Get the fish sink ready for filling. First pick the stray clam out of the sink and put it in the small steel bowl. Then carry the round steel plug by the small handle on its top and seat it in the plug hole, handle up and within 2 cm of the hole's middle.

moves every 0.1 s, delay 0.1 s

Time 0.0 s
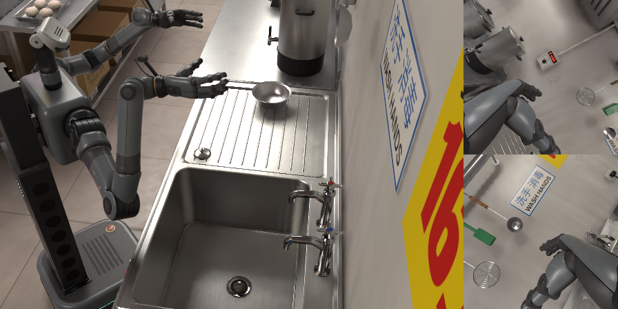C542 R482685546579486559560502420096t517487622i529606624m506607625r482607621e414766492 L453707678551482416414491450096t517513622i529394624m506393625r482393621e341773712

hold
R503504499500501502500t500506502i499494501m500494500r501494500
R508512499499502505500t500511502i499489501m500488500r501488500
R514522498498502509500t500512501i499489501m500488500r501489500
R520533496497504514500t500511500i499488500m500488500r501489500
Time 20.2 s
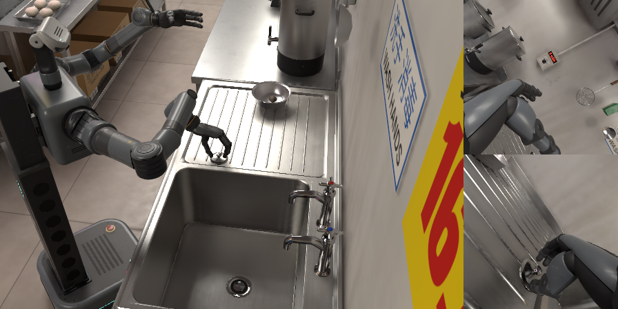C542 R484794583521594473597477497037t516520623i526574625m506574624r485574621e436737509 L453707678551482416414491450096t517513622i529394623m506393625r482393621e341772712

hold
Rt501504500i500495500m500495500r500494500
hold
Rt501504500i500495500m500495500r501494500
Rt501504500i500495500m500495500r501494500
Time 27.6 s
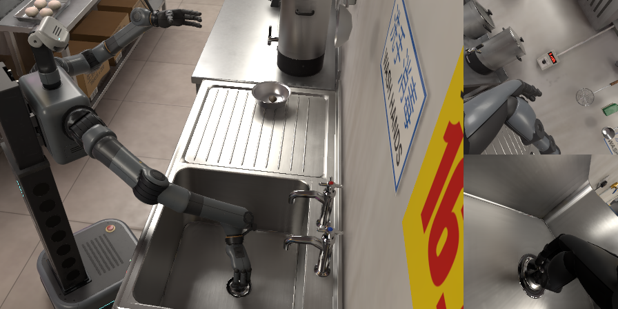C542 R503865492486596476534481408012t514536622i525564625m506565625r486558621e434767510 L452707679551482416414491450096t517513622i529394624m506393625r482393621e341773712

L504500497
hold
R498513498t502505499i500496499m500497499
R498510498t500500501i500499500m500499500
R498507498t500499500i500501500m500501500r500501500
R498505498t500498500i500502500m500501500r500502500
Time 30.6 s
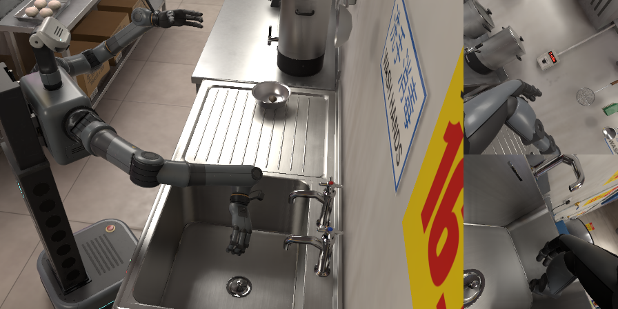C542 R499818492465585460527469409038t517519624i526574625m506574625r485574621e434744506 L454707678551482416414491450096t517513622i529394623m506393625r482393621e341772712

hold
hold
hold
hold
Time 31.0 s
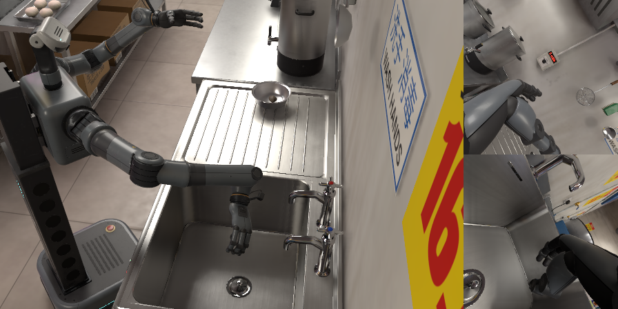C542 R499818492465585460527469409038t517519624i526574625m506574625r485574621e434744506 L454707678551482416414491450096t517513622i529394623m506393625r482393621e341772712

done
